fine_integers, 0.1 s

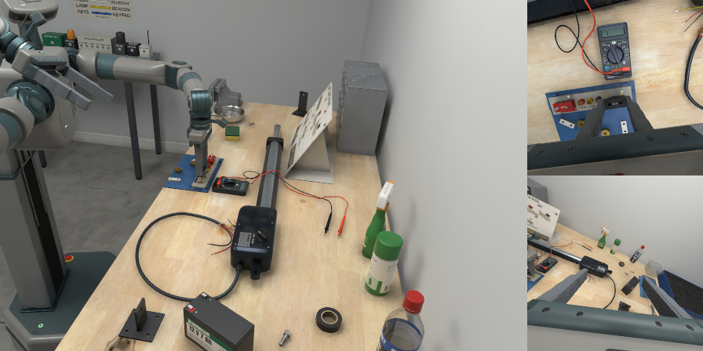R 360 -492 1360, 83 -24 -50, -12 -96 27, 128. L 589 -129 963, 0 0 -100, -26 -97 0, 48. Base. Camera 620 -1434 1721, 13 85 -51, 99 -12 6
36040,-49219,135994,24898,382,13748,12800,58942,-12860,96348,-31136,4053,-23,4798,0,0,0

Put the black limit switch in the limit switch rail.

36033,-49217,135994,24886,388,13754,12800,58883,-12812,95642,-31133,4055,-34,3808,5,10,0
